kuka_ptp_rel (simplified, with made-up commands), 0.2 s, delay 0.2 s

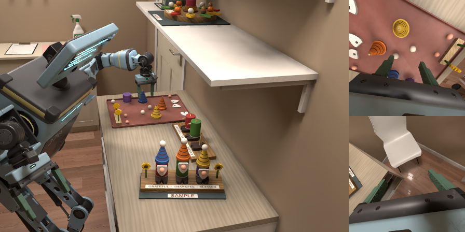R joints 151 101 -82 134 -93 98 -136, 367 -471 267, 55 -14 -82, -25 -97 0, 110. L joints 125 109 -86 115 -88 99 -44, 293 574 120, 0 0 -100, -77 -64 0, 67. Torso joints 373. Base. Camera 840 -1062 920, -20 86 -48, 97 25 5

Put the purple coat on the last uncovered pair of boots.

R: PTP_REL {A1 0.07, A2 -0.11, A3 0.09, A4 -0.08, A5 0.07, A6 0.10, A7 0.02}
L: PTP_REL {A1 -0.51, A2 7.01, A3 -0.38, A4 -2.27, A5 -1.19, A6 -1.00, A7 4.84}
